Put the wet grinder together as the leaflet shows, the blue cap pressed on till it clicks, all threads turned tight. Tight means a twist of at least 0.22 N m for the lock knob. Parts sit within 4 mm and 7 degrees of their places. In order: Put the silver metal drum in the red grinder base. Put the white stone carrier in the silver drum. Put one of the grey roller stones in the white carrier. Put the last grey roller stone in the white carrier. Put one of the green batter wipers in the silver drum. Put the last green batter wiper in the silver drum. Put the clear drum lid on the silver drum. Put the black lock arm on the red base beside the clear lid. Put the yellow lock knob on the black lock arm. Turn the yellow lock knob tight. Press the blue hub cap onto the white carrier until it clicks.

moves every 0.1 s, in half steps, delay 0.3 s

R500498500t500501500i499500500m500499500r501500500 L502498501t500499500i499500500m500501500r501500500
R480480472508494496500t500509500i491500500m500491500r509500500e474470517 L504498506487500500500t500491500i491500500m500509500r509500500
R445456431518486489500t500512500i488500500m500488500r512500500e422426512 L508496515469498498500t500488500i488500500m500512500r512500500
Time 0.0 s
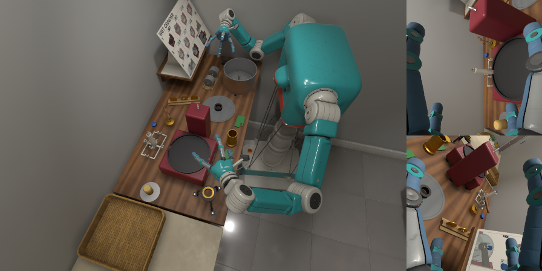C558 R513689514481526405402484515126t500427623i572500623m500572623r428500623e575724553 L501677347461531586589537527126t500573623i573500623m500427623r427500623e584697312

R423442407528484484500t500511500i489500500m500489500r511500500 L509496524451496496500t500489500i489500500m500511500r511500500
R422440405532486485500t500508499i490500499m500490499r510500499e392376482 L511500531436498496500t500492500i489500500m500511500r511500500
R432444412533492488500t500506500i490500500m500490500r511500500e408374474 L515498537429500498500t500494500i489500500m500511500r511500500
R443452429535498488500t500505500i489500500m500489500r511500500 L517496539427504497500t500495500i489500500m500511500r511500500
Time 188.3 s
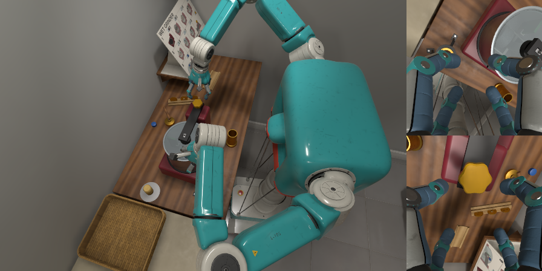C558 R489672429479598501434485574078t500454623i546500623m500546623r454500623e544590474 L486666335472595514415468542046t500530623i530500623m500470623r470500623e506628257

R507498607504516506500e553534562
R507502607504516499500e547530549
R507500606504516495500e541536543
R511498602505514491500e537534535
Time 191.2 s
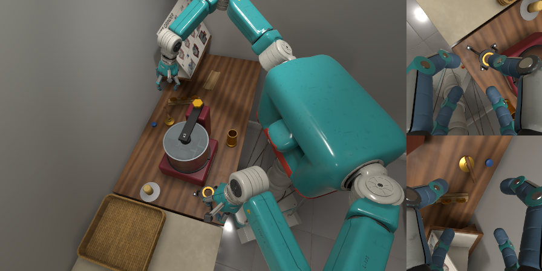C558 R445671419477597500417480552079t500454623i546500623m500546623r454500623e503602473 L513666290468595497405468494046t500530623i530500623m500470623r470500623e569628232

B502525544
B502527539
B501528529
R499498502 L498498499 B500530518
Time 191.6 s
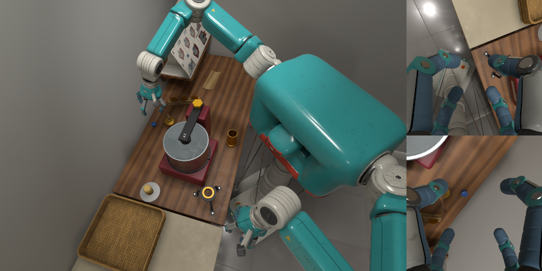C558 R436671393477597495409480536079t500454623i546500623m500546623r454500623e483602456 L525666278469595492408468477046t500530623i530500623m500470623r470500623e591628232

B500530513
hold
hold
L500498500
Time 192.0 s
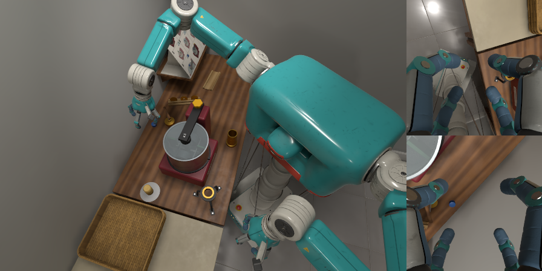C558 R433671383478597494407481530079t500454623i546500623m500546623r454500623e477602450 L529666274470595490410469471046t500530623i530500623m500470623r470500623e599628232

hold
R501498503
hold
hold
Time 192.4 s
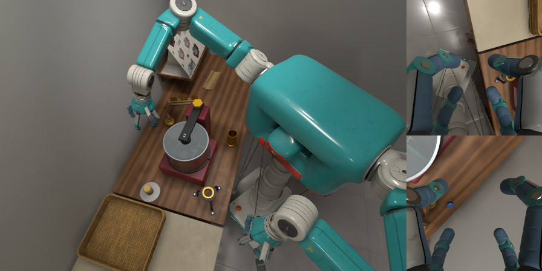C558 R433671383478597494407480530079t500454623i546500623m500546623r454500623e476602450 L529666274470595490410468471046t500530623i530500623m500470623r470500623e598628232

hold
R487524508503506505500t500502500i498500500m500499500r502500500 B500500500
R474550517508512509500t500510500i490500500m500490500r510500500
R466572520507518511500t500512500i488500500m500488500r512500500e480524485
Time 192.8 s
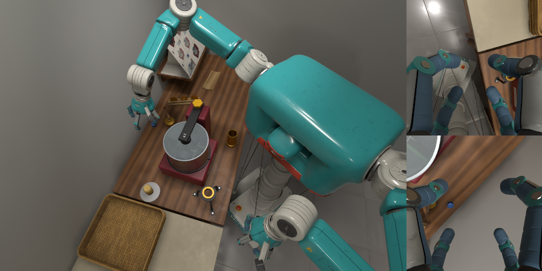C558 R433671383478597494407480530079t500454623i546500623m500546623r454500623e476602450 L529666274470595490410468471046t500530623i530500623m500470623r470500623e598628232

R468582527506522515500t500512500i488500500m500488500r512500500e477532486
R472586533502526513500t500505499i493500499m500493499r507500499e480530485
R476586536499528510500t500517495i476500492m500476492r524500492e482536492 L504498501
R478582541496528507500t500504499i495500499m500494498r506500499e485542501
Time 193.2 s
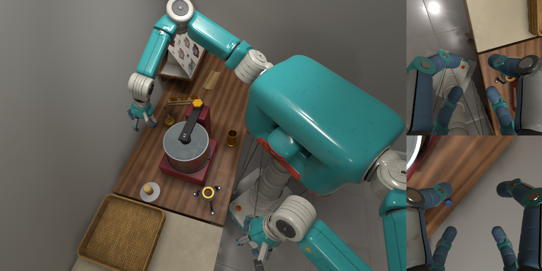C558 R426686388470595503413471540058t500465623i536500623m500536624r464500623e472607447 L529666274470595490410468471046t500530623i530500623m500470623r470500623e598628232

R480582548492530504500t500513496i483500494m500482493r518500494
R486578556492532504500t500493503i510500504m500509504r491500504
R490574562492532504500i509500503
R492570569492530504500t500491503m500512504 L501496503
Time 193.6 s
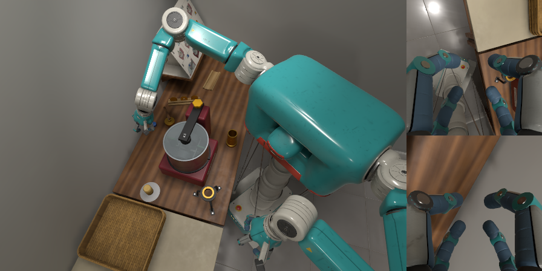C558 R421705397466594507426468559033t500476621i522500620m500522620r478500620e469615446 L529666274470595490410468471046t500530623i530500623m500470623r470500623e599628232

R492568575493530502500r494500501
R493560578492530499500e505534525
R495554580491528495500
R496548583489524490500 L502498501
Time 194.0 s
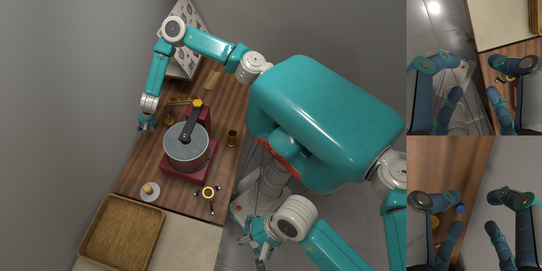C558 R419720410465593510440470574047t500469623i530500623m500530623r470500623e469622449 L529666274470595490410468471046t500530623i530500623m500470623r470500623e598628232

R496542583484520484500
R498532571484514484500
R498520552487508487500
R501510530
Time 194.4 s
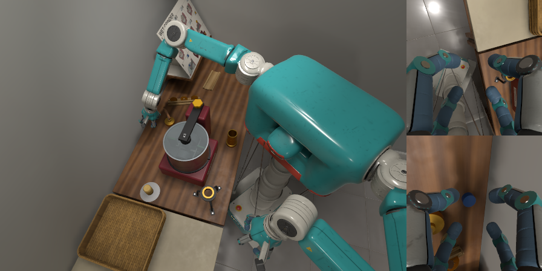C558 R418733430475597508456481588049t500469623i531500623m500531623r469500623e470628455 L529666274470595490410468471046t500530623i530500623m500470623r470500623e598628232

R501500509
hold
hold
hold
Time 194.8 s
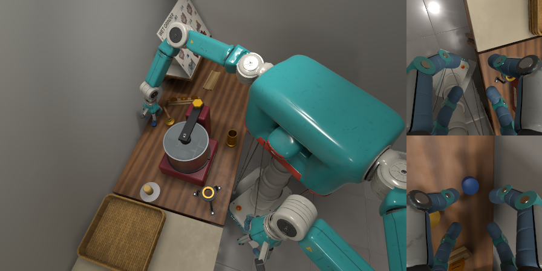C558 R417736437481598503459489590049t500469623i531500623m500531623r469500623e471630457 L529666274470595490410468471046t500530623i530500623m500470623r470500623e598628232

hold
R495516503499500491500
R489536503497500482500
R485546501499500479500
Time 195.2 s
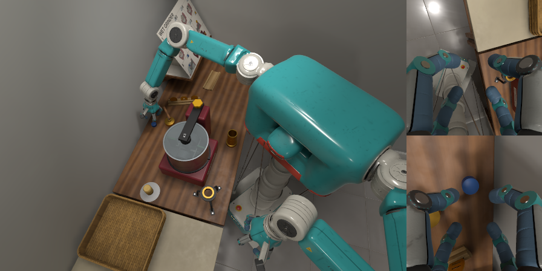C558 R417736437481598503459489590049t500469623i531500623m500531623r469500623e471630457 L529666274470595490410468471046t500530623i530500623m500470623r470500623e598628232

R485546499499500479500
R492544499497500482500
R497540501
R499536502499500497500
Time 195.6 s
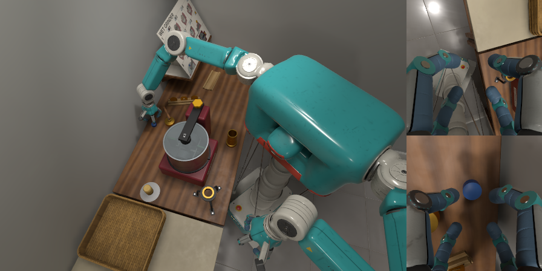C558 R415744437494600502458495591049t500469623i531500623m500531623r469500623e467641450 L529666274470595490410468471046t500530623i530500623m500470623r470500623e598628232

R500530500
R500516500
R502504501
R502498501
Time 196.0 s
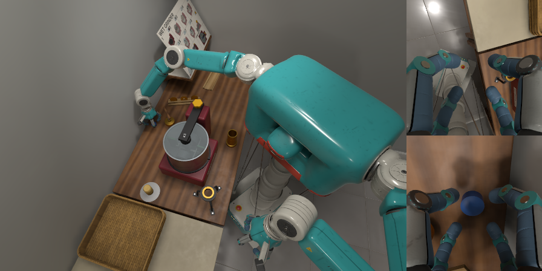C558 R414753437500600501458499591049t500469623i531500623m500531623r469500623e466650446 L529666274470595490410468471046t500530623i530500623m500470623r470500623e598628232

hold
hold
hold
R503500499
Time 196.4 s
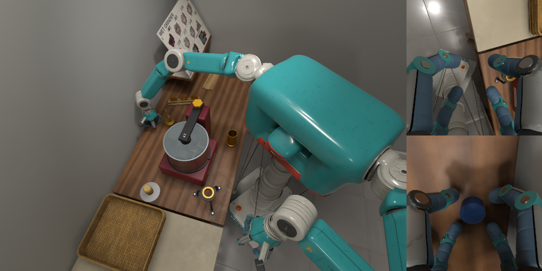C558 R414755436500600501458499591049t500469623i531500623m500531623r469500623e466651446 L529666274470595490410468471046t500530623i530500623m500470623r470500623e598628232

R503502499
R503502499
hold
hold
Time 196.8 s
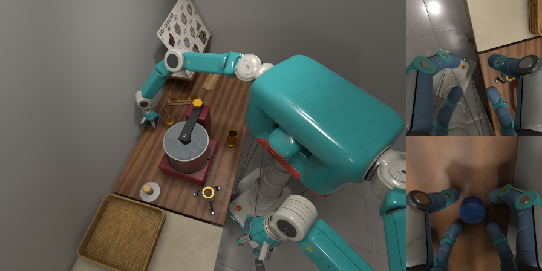C558 R414755436500600501458499591049t500469623i531500623m500531623r469500623e466651446 L529666274470595490410468471046t500530623i530500623m500470623r470500623e598628232

hold
Rt500509500i492500500m500492500r509500500
Rt500513500i489500500m500488500r512500500
Rt500513500i489500500m500488500r512500500
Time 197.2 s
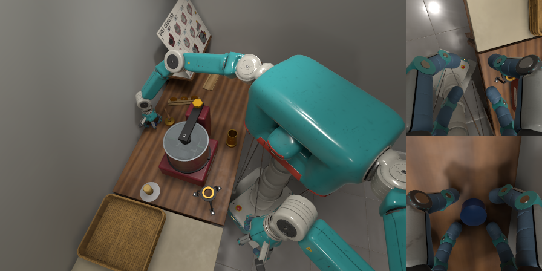C558 R414756436500600501458499591049t500469623i531500623m500531623r469500623e466652446 L529666274470595490410468471046t500530623i530500623m500470623r470500623e598628232

R502498501500502500500t500506500i489500500m500489500r506500500
Rt500505500i495500500m500494500r506500500
Rt500502499i499500500m500498499r503500499
Rt500515492i483500490m500481489r521500489
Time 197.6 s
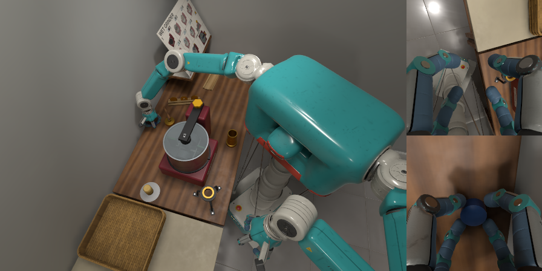C558 R414756436500600501458499591028t500481624i521500623m500521624r479500624e466652446 L529666274470595490410468471046t500530623i530500623m500470623r470500623e598628232

Rt500525484i469500478m500467477r533500477
Rt500525484i467500477m500466476r534500476
Rm500466476r534500476
Rt500526483i467500476m500464474r535500474
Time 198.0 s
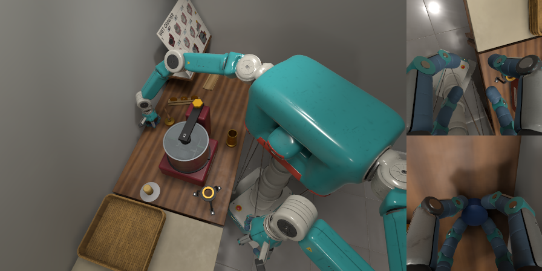C558 R415756436500600501458499591023t500483623i518500622m500519623r482500623e466652446 L529666274470595490410468471046t500530623i530500623m500470623r470500623e598628232

R502494501t500526482i466500475m500464472r536500472
R504476499
R508456496502500501500e501454511
R509452484506496506500m500463472e495446503
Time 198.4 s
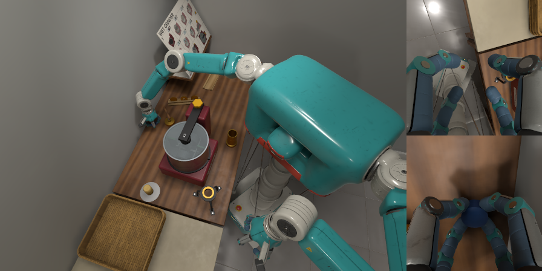C558 R415756436500600501458499591022t500484622i517500622m500519622r482500622e466651446 L529666274470595490410468471046t500530623i530500623m500470623r470500623e598628232

R506454470511494510500t500527482i466500474r537500471
R502456456518490516500
R500454443523486520500
R502442431523482520500e495456477
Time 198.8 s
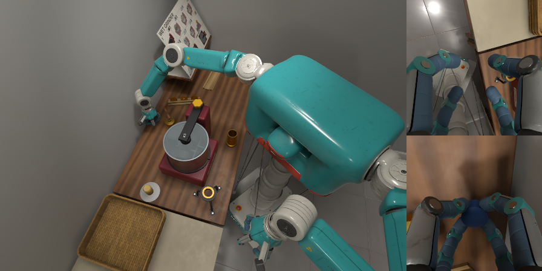C558 R416748434497600504457495590022t500484622i517500622m500519622r482500622e465641447 L529666274470595490410468471046t500530623i530500623m500470623r470500623e598628232

R503434427520480517500e496464480
R507426428511474510500e499456483
R510422430506470500500
R516418432504468495500
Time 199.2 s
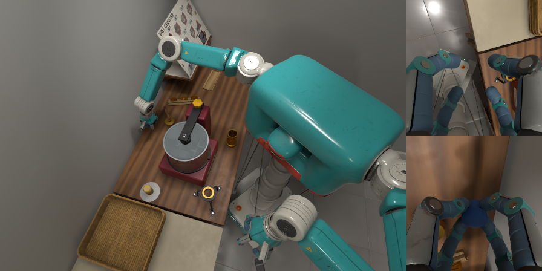C558 R415735419480596520448473581022t500484622i517500622m500519622r482500622e464631441 L529666274470595490410468471046t500530623i530500623m500470623r470500623e598628232

R523418436504466493500
R532416441504464493500
R536416447503466490500
R543418451503466490500e513460504
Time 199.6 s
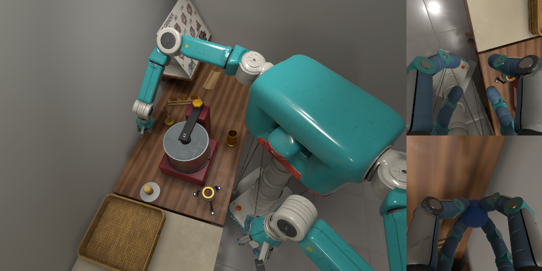C558 R418720405477596518432471567022t500484622i517500622m500519622r482500622e465621440 L529666274470595490410468471046t500530623i530500623m500470623r470500623e598628232

R550422455503464490500e515458505
R557424460505464491500
R564426464505466491500
R574430467503466490500
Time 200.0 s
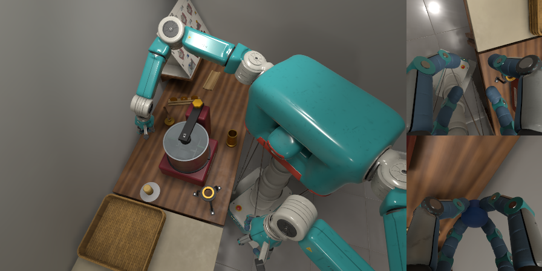C558 R426703393479597515415474545022t500484622i517500622m500519622r482500622e468613441 L529666274470595490410468471046t500530623i530500623m500470623r470500623e598628232

R581434472503466490500
R587442474501468490500
R592450476497470484500
R596460477494472481500
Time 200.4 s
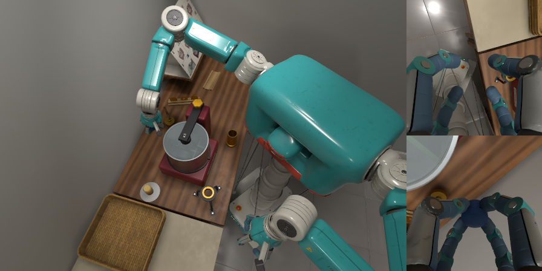C558 R441687385481598512404479520022t500484622i517500622m500519622r482500622e471607444 L529666274470595490410468471046t500530623i530500623m500470623r470500623e598628232

R593468480492476480500
R580476482491482482500e510486503
R562486485494490485500
R535492490496496492500
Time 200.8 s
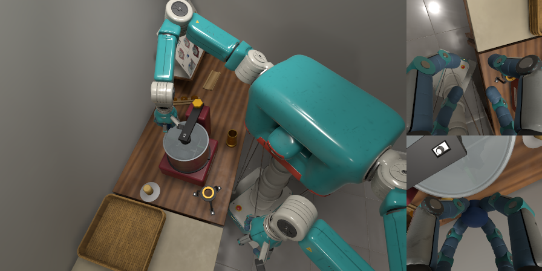C558 R463677379492600505400492496022t500484622i517500622m500519622r482500622e474604446 L529666274470595490410468471046t500530623i530500623m500470623r470500623e598628232

R511496497499498497500
hold
hold
R502512501
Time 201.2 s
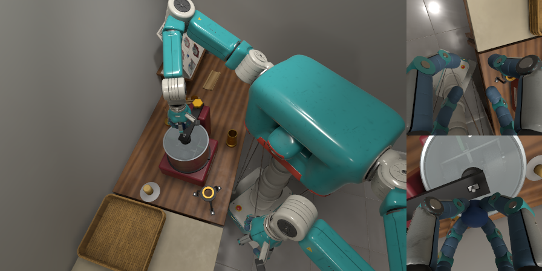C558 R472675377498600501400498492022t500484622i517500622m500519622r482500622e474602446 L529666274470595490410468471046t500530623i530500623m500470623r470500623e598628232

R502528501
R502534501502500501500
R502532501504502501500
R502530501
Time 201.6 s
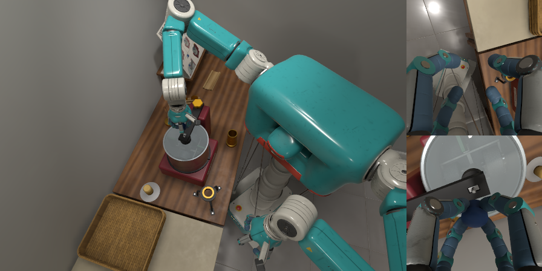C558 R472678377499600502400499491022t500484622i517500622m500519622r482500622e474603445 L529666274470595490410468471046t500530623i530500623m500470623r470500623e598628232

R503528503
R501524503
R501520503
R502510501
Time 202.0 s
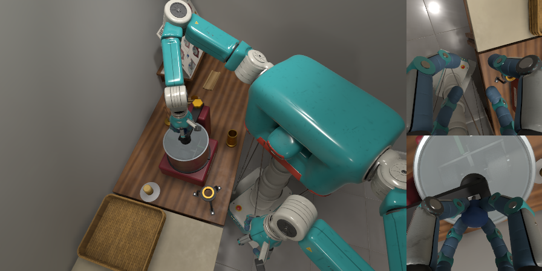C558 R472685377498600504400498492022t500484622i517500622m500519622r482500622e471605442 L529666274470595490410468471046t500530623i530500623m500470623r470500623e598628232

R502502501
hold
hold
R502506501
